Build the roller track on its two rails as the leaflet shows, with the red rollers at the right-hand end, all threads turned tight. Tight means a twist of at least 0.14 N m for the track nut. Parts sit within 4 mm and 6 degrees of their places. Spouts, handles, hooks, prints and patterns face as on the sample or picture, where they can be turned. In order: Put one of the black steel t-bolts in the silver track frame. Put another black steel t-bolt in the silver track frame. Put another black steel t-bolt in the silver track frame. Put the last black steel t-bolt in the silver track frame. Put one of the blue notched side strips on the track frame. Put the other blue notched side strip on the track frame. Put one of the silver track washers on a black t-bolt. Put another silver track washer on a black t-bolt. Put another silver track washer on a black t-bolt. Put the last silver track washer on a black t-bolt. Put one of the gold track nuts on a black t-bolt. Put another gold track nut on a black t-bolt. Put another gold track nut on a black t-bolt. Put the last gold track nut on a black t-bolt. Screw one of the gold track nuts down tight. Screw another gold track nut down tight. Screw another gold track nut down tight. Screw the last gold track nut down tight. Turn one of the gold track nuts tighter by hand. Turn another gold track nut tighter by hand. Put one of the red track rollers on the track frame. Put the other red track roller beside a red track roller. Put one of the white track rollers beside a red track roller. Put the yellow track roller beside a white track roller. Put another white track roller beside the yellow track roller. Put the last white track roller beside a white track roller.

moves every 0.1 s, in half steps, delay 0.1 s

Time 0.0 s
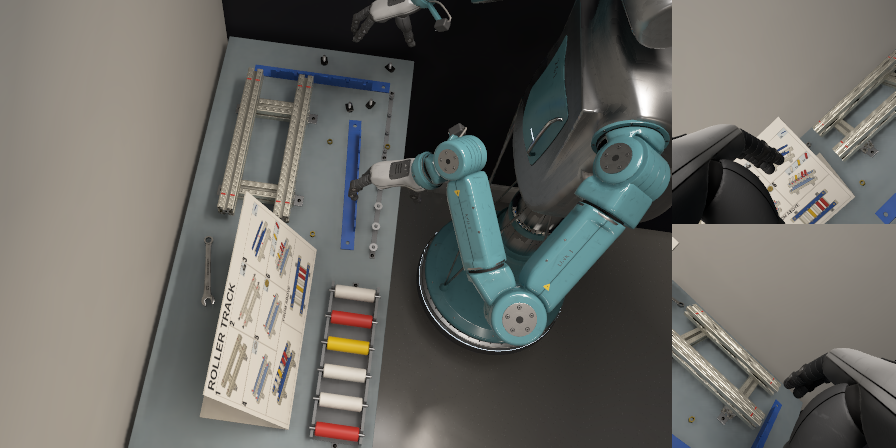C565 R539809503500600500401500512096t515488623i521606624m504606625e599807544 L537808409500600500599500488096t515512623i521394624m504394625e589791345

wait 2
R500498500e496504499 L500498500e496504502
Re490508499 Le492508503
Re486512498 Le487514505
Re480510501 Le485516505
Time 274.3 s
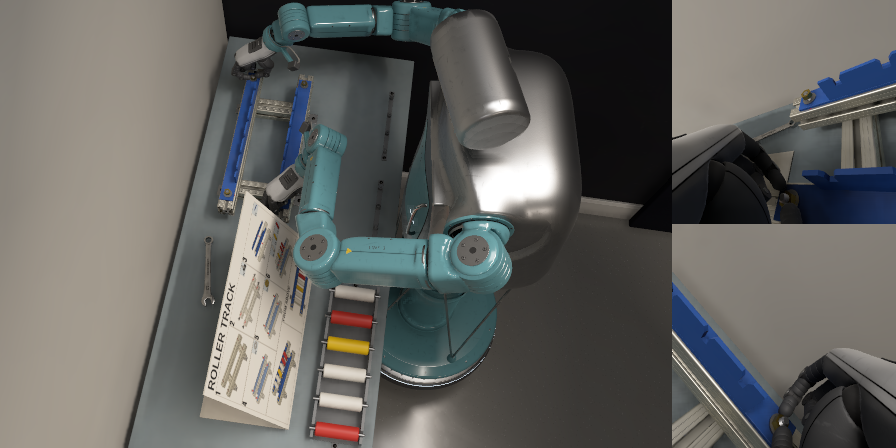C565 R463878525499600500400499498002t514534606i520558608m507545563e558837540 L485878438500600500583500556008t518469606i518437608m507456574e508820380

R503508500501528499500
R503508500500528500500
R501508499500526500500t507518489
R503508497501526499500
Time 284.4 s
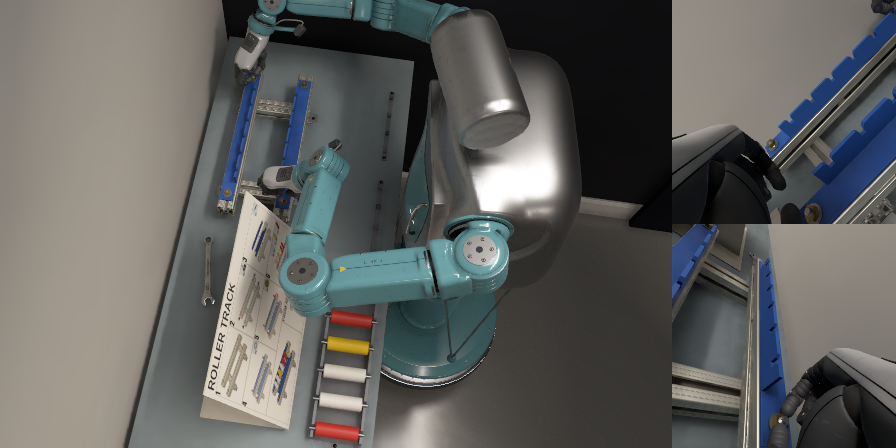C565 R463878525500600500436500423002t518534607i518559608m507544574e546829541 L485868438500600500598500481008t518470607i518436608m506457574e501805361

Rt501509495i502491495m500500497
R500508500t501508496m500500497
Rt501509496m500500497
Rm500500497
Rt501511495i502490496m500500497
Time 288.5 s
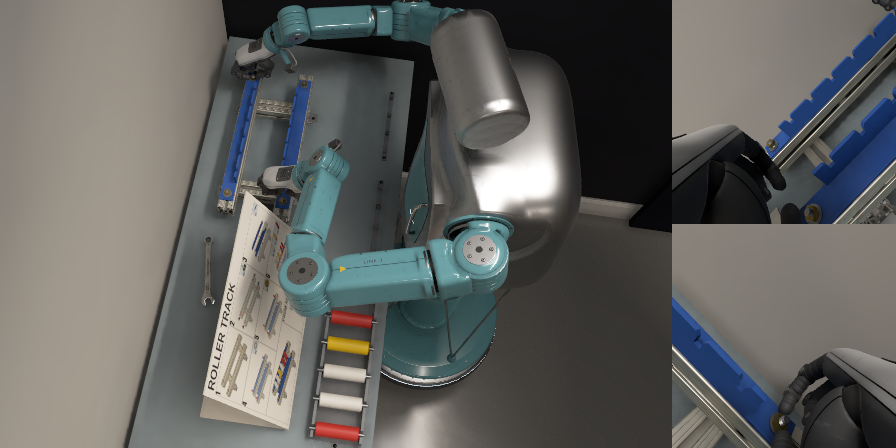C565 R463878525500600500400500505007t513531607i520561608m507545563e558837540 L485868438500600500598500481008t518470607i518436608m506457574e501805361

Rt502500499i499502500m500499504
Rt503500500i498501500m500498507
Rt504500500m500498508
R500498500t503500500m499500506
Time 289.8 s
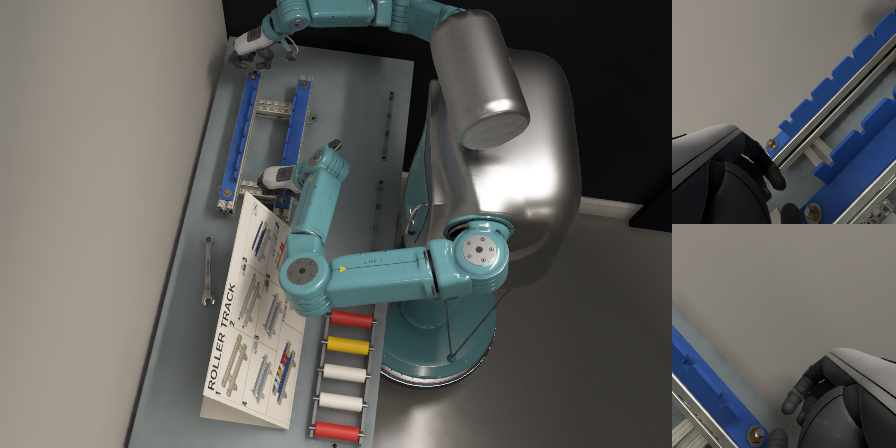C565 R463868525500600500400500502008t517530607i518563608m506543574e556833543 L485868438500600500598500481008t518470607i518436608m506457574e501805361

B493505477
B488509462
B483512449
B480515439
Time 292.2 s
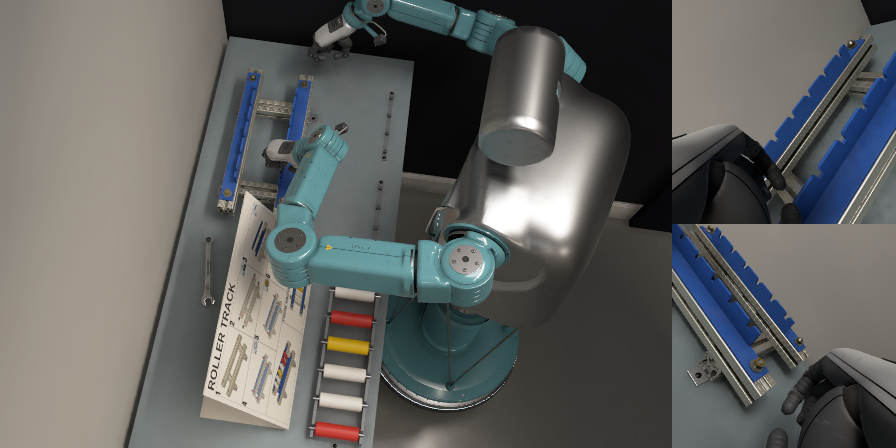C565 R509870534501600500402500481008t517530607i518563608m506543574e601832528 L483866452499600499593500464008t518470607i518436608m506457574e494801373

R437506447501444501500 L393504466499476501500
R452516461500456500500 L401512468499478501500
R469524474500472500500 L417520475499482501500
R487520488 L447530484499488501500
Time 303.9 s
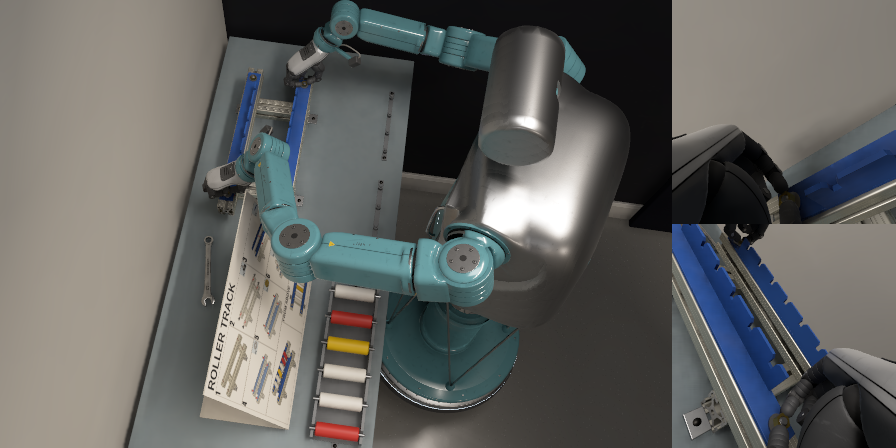C565 R495878521501600500402501480003t517533606i518559607m506544574e588836518 L452877442500600499600500505002t518467606i518442607m506456574e496807376

R501498501501618501500t502512494i502488493m500500497 L499500504464594513500t501487493i502511494m500500497
R501498501501618501500t501513494i501488494m500500497 L499500501461586521500t501486493i503512494m500500497e493474496
R501498499501618501500t501511495i502489495m500500497e445510438 L497500500472556518500t500487493i502511495m500500497
R501498499503618500500t501510495m500500497e432488450 Lt500488494m500500497
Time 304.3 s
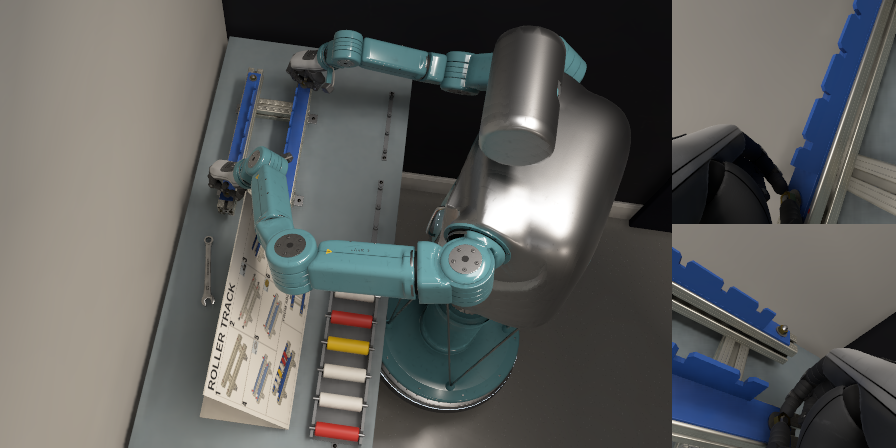C565 R496878521501600499420501560001t518535605i519557607m506544570e587844506 L452877442484596479581501441001t519466606i521443607m506456570e494802371

R500500500501618499500t501509495i500491495m500500497 Lt501489494i496509495m500500497
R500498500501614499500t501508496i502492495m500500497 Lt502490495m500500497
R501498499503574500500t501507497i501493496m500500497 Lt502491495i502508495m500500497
R501498499503528500500i501494496m500500497 Lt501492496i501508496
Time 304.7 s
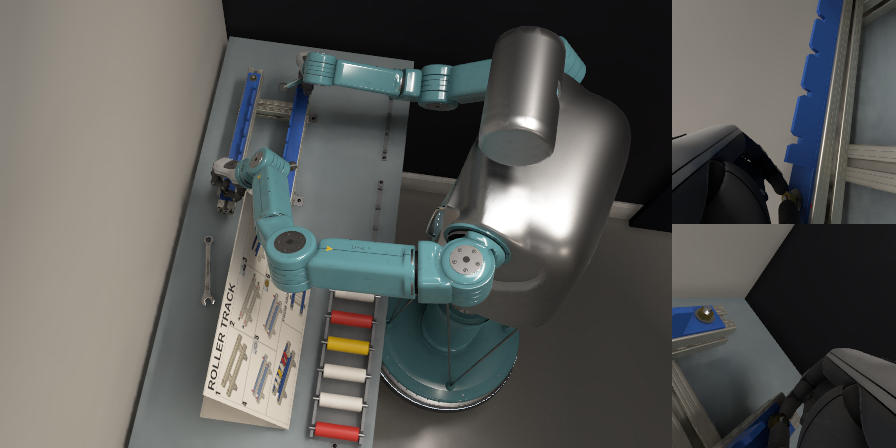C565 R496878521500600499493501600001t518534606i518557608m506544566e571840494 L452877442479595476575500434001t517466606i518442608m506456566e494801372

Rt501506498i501494497m500501498 Li501507496m500499498
Lt501493496
Rt500504498i501496497 L499502499500500500500t501494497i501505497
R500500500500504500500t500502499i500498499 L499502499499502501500t500498499i500502499
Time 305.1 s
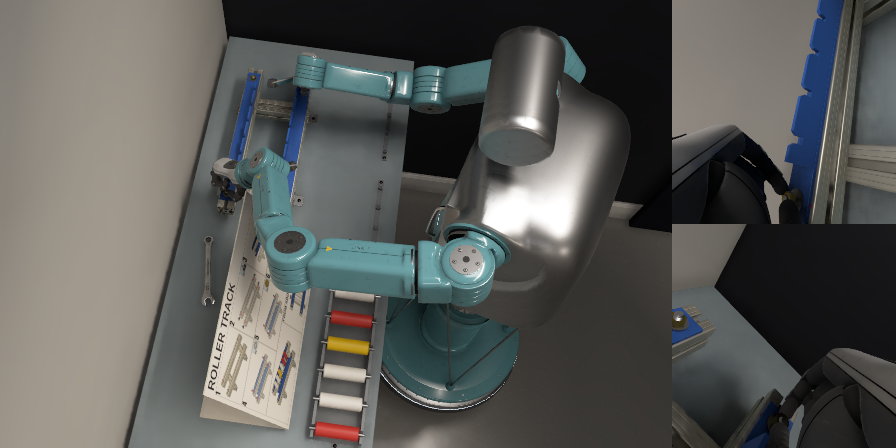C565 R497878521500600500506500600001t518534606i518557608m506545563e568838491 L452877442479595476575500434002t518466606i518442608m506456563e494801372

R500500500500506500500t500499500i500500499m500499500 L499502499497506503500t500501500i500499500m500501501
R500500500500500500500i500501500 L499502499500500500500t500502500
R500500500500488500500t500498500i500502499 L499502499505488494500t500503500i500498500
R499502501499450499500t500497501i500502500e541522532 L499500499521460487500t500503500i500497500
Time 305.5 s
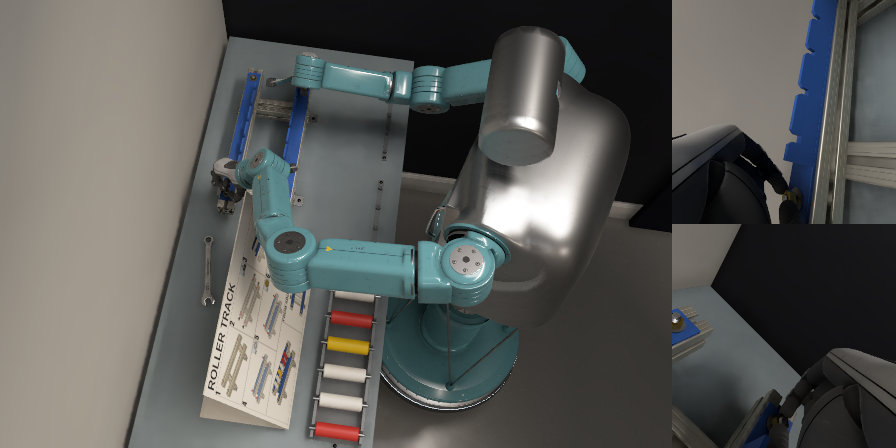C565 R497878521500600500508500600003t518533606i518559608m506544563e568838491 L451877442477594476573500432003t518467606i518441608m506456564e494801371

R497500503500410500500t500496500i500503500 L500500497535430480500t500503500i500496500
R500502503500390500500 L500500497539412482500t500501500i499496500m500500504
R499500501500384500500t500499500i499503500m500500504 L501500499535406489500m500500506e509522522
R497500500500384500500t500501500m500500506 L501502499521402498500m500500506
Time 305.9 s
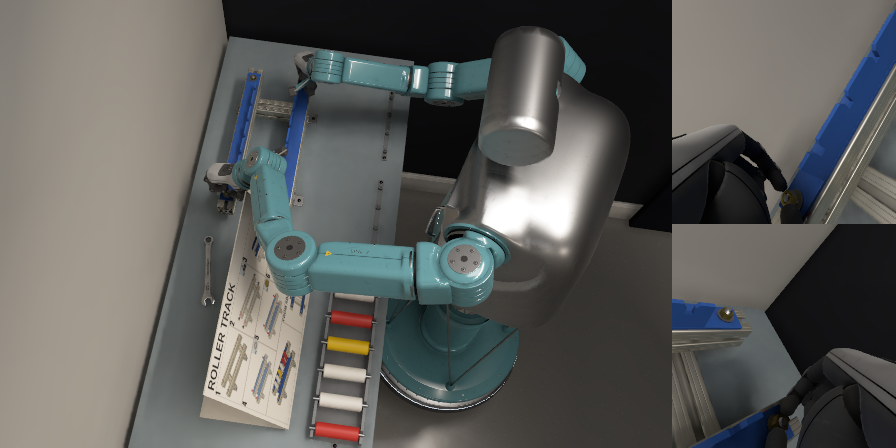C565 R496878521500600500455500589008t518529606i518562608m506544563e580843501 L452877442497600491596501471008t518470606i518437608m506456565e495805371

R496500499499384501500m500500508 L503502500508402500500m500500506
R497500500497386500500m500500506 L504500501501434501500
R497498500497388500500m500500505
R496498499499390501500m500500502 Lm500500502
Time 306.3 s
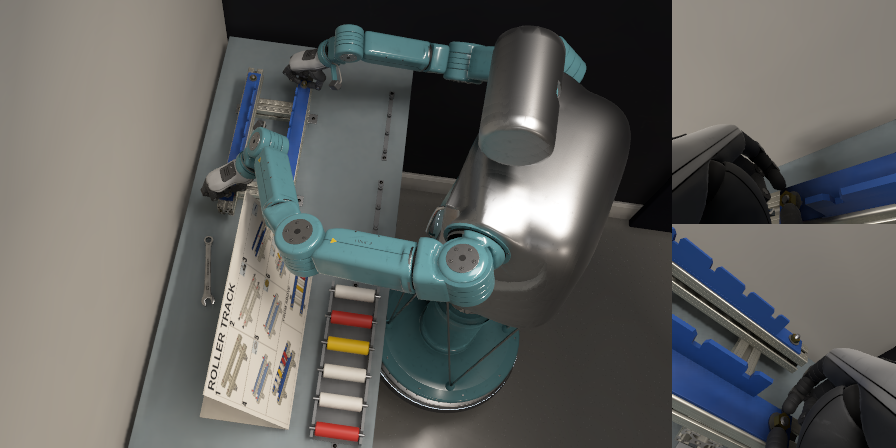C565 R496878521502600501403501526008t518530606i518564608m506544571e590840515 L453877442500600500594500533008t518470606i518436608m506457573e499809383

R496498499499394501500m500500502e466448531
R497496500497422503500
R499496501497464503500
R499498499499490501500
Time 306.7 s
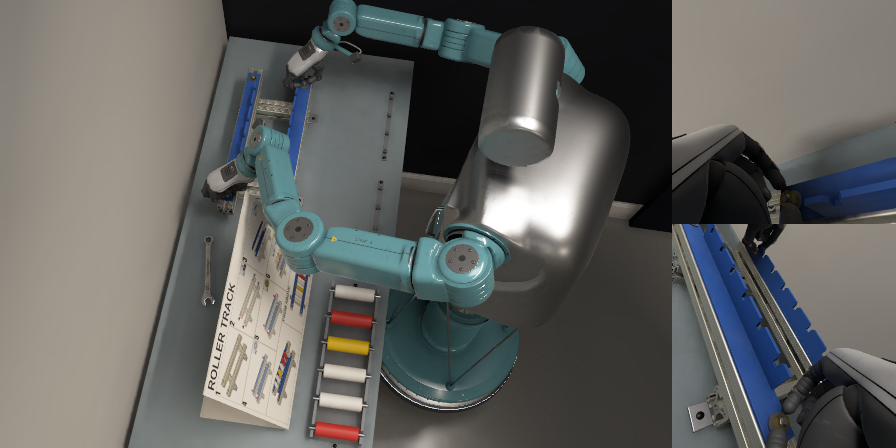C565 R495878521500600501410501456008t518530606i518564608m506543574e585831522 L453878442499600500594501535008t518470606i518436608m506457574e499809383

hold
hold
Ri500499500 L500500500501498499500i500501500
R500502500499490499500t500505500i501495500 L500500500501492499500t500495501i501505500
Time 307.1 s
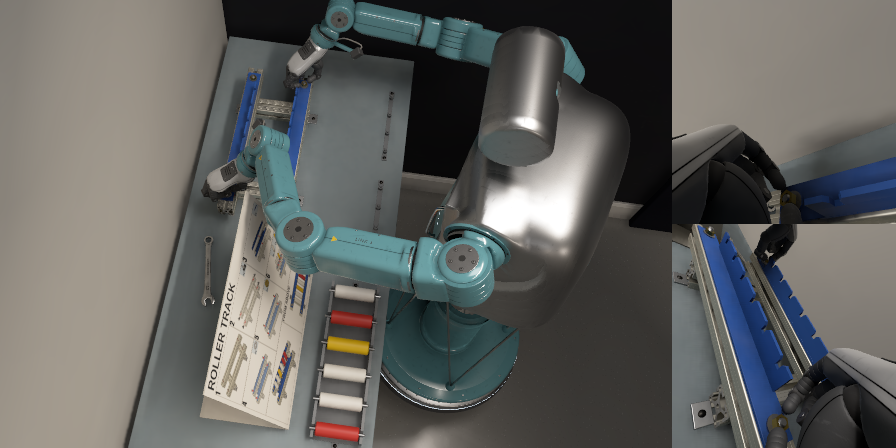C565 R495878521500600500412500452008t518530606i518564608m506543574e584830521 L453877442499600500594501534008t518470606i518436608m506457574e499809383

R500502500499484499500 L500500500499488499500
R500500500500492500500i501494500 L499502501499498499500t500496500i501505500e502492507
R500500500500510500500t499500500i500499499 L497502500500518500500t500499500i500504500
R501502499501550499500t500503497i501494496m500500499e529540483 L499500499500552500500t500498498i500504498m500500499
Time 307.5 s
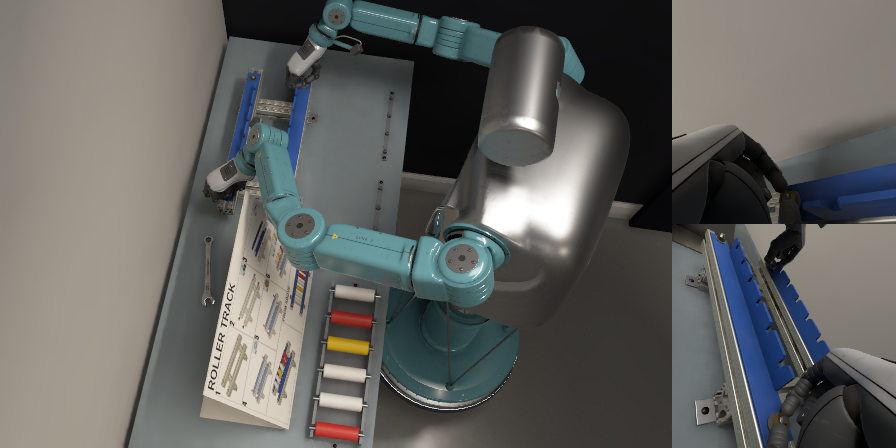C565 R495878521500600500416500446002t518534607i518559609m506543574e583829521 L453878442501600500592500538002t518466607i519440608m506457574e499809385

R501502501501590499500t501510494i502489493m500500497e544562470 L499500499497580500500t501491495i502509494m500500497
R503500503500610500500t502513492i503487492 L497500500487592502500t502487492i503513491
R503498503501614501500t502511494i502489494m500500497 L497498503476594505500t501489493i502510493m500500497
R501498501501616501500t502512495i502489495m500500497 L497498503464592513500t501488494i502512494m500500497e491474483
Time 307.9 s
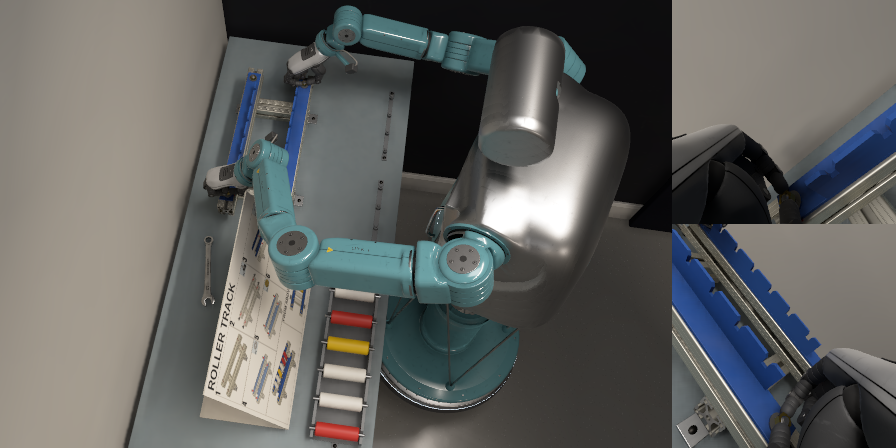C565 R496878521501600500400501498000t517535605i519557607m507543572e590838516 L452878442499600496599500489001t518466606i519442607m506457572e496806374

R503498500501618501500t501510495m500500497 L499498501460588520500i502511494m500500497
R503500500500618500500t501510495i502490495m500500497e449514431 L499498501471560517500t500489495i502510495m500500497
R503500500501620499500t501509496i502491495m500500497e433490446 Li501509495m500500497
R501498499503620500500t501508497i502492496m500500497 L496500499497504503500t500491495m500500497
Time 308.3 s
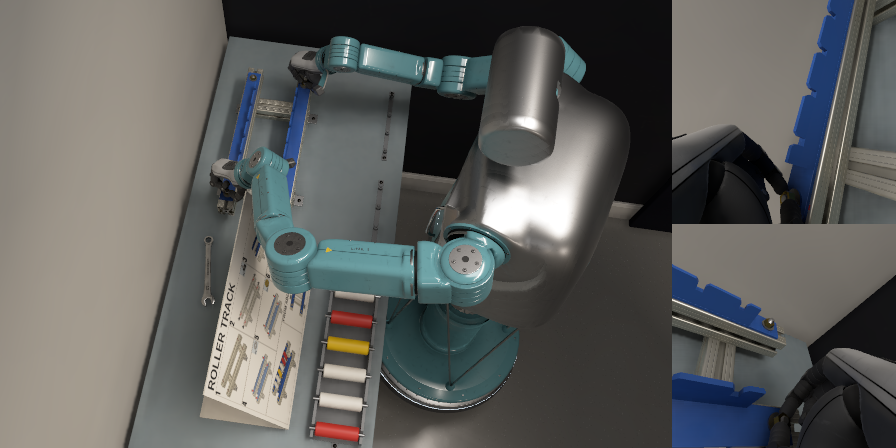C565 R496878521500600498433501574000t518535605i519557607m507544568e585845504 L452877442481595476577499436001t519466606i518443608m506457568e494802372

R501498499503616500500t501507497m500500497 Li501508496m500500497
R501498499501580499500t501507497i501493497m500500497 Lt499492496m500500497
Rt501506497m500501498 Li501507496m500499498
R500500500501506499500i500494497
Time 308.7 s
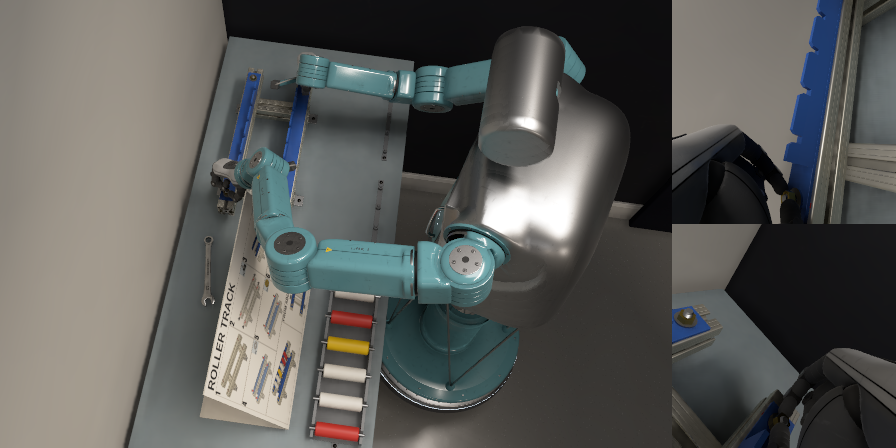C565 R496878521500600499503501600001t517535606i520557608m507544564e569839492 L451877442479595476575500434001t519466606i518443608m506457565e494802372

Rm500501499 Lt500493496m500499499
Rt501505497i500495497 Li501507497m500499499
Rt501504498i501496498 Lt500494497i501506497
R500500500499502501500t500502499i500498499 L499500499499502501500t500497499i501502499
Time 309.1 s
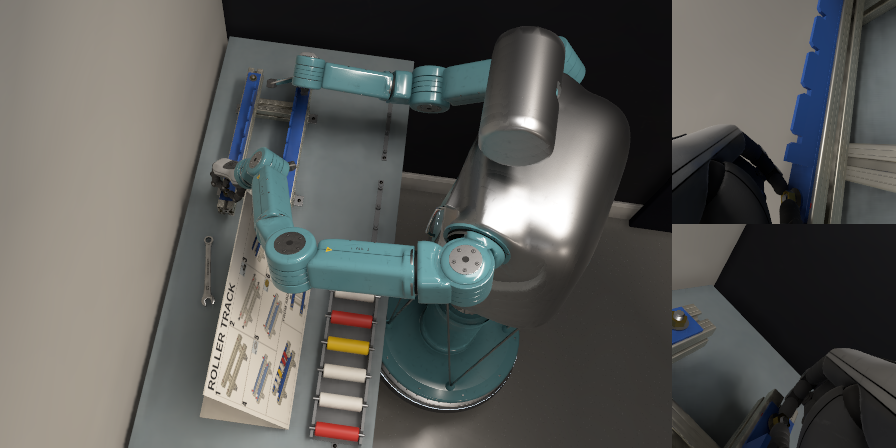C565 R496878521500600500506500600001t518534606i519557608m507545563e568838492 L451877442479595476575500434002t518466606i518443608m506455563e494802372

R500500500499506501500t500499500i501500500 L500500500497506503500t500501500i500499500m500501501
R500500500500502500500i500501500 L500500500500502500500
R500500500500490500500t500498500i500501500 L499500499504490496500t500502500i499498500
R500502503500454500500t500497500i500502499e539522531 L499500499519462488500t500503501i500498500
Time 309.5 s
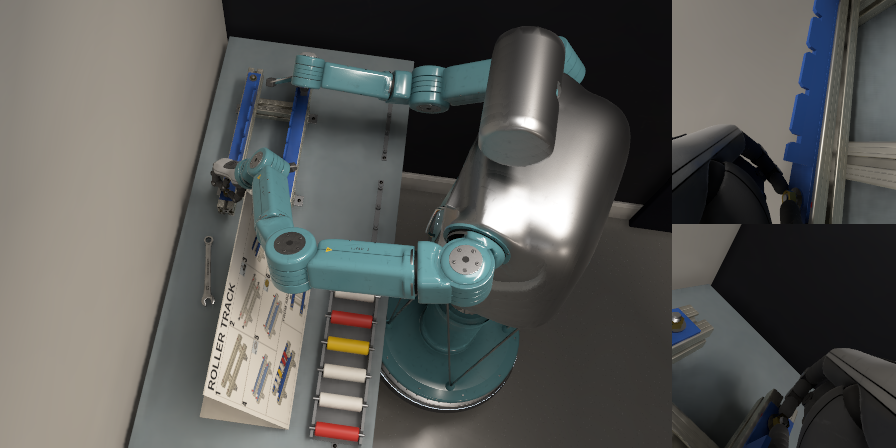C565 R496878521500600500508500600003t518533606i519559608m507545563e568838491 L451877442478594475574500433003t518467606i518442608m506456563e494802371

R499502504500414500500t500496500i500504500 L501500499535432480500t500504502i500497500
R500500503500392500500t500496500i500503500 L501502499539414482500t500503500e506520508
R497500500500384500500 L501502499534406487500t500501499i500497500m500500503
R497500500500384500500t500501500i499502500m500499505e569494575 L501500499523402496500t499499499i499498500m500500506
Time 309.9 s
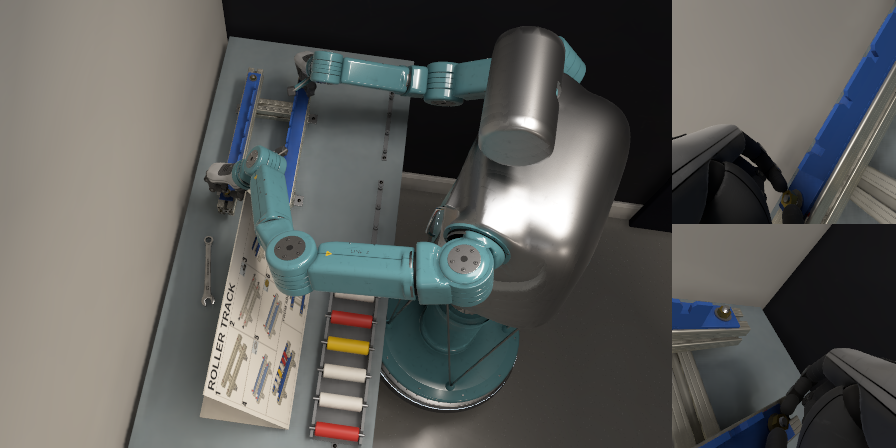C565 R496878522500600500457500590009t518529606i519562608m507545563e579843501 L452877442496599490595501470008t518471608i518439608m506456564e495805372

R497500500497384500500m500499506 L503500500510402501500m500500506
R497498500497386500500m500500507 L503500500501432501500m500500506
R497498500499388501500m500500506 L503502500500472500500m500500505
R496498499497390503500m500500505 Lm500500502
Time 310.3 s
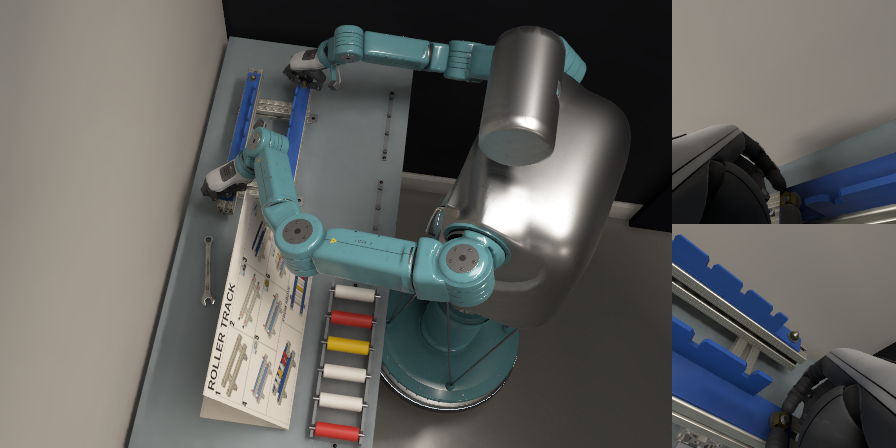C565 R496879522502600500404502528009t518530606i518564608m507544569e590839516 L453877442500600500594500533008t518470607i518437608m506456570e499809383

R496498499496394502500 Lm500500502
R494496500497418503500
R496496499497458503500m500500501
hold
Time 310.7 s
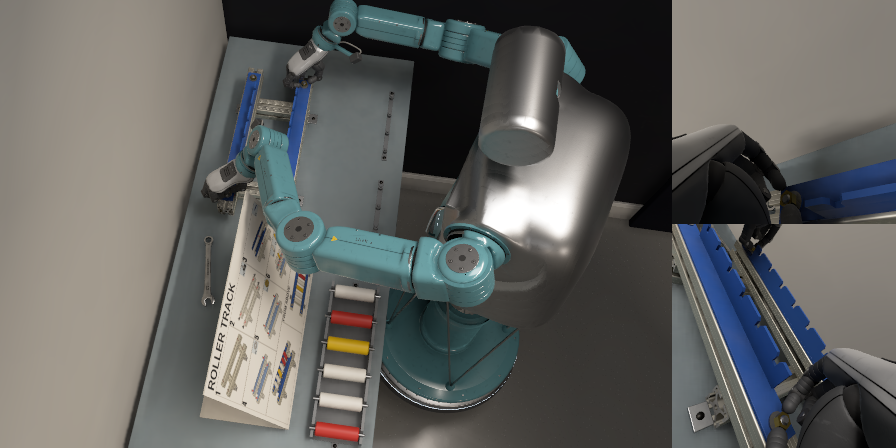C565 R495878521501600500410500457009t518530606i518564608m507544573e585831521 L453878442500600500593500536008t517470607i518437608m506457573e499809384

hold
hold
R500500500501494499500t500505501i501495500 L501500501500492500500t500495500i501505500
R500500500503488500500 L501500501500486500500
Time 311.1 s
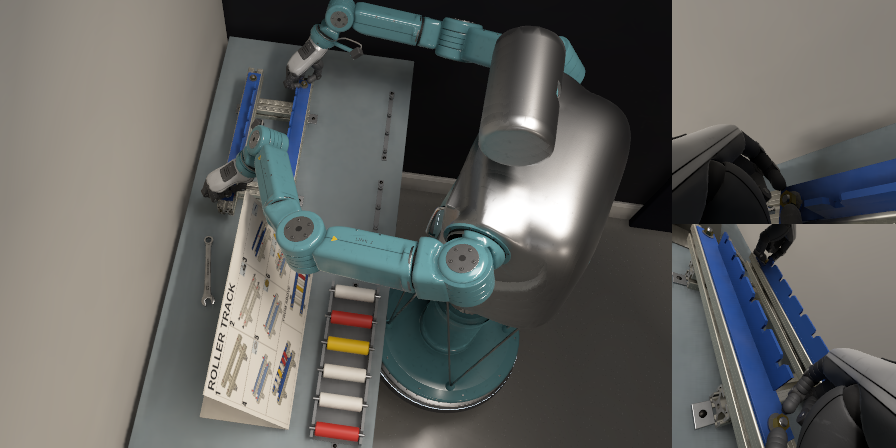C565 R495878521500600499412500452009t518530606i518564608m507544574e584830521 L453878442500600500594500535008t517470607i518437608m506457574e499809384

R500498500501494501500t500504500i501494500 Li501505500
R500500500500512500500 L500500500499510501500t500499500i500503500
R500502500499550499500t500503497i500494497m500500499e528536485 L497500500499548501500t501497497i501506497m500500499e481486455
R503502500500588500500t501510494i502489493m500500497e540558472 L496500499497582500500t501490494i502511493m500500497
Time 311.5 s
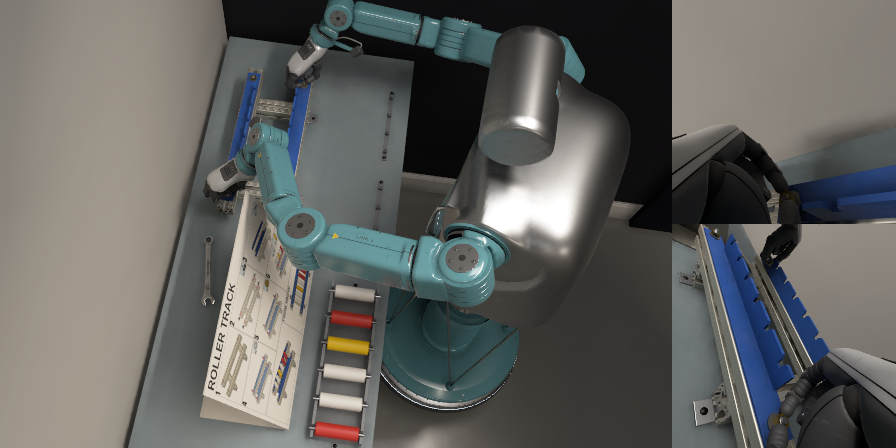C565 R495878521500600500414500449002t518534607i519559609m507544574e584830521 L453877442500600500592500540002t517466607i519441608m506457574e499810385

R504500501500608500500t502513492i503487491 L497500500487598499500t502487492i503513492
R503498503501612501500t502510494i502490494m500500497 L499498501476600502500t501488494i502510494m500500497
R501498501501614501500t501511495i502489495m500500497 L497498503465596511500m500500497e489474476
R501498501501616501500t501510495i502490495m500500497 L499498501460590523500i502510495m500500497
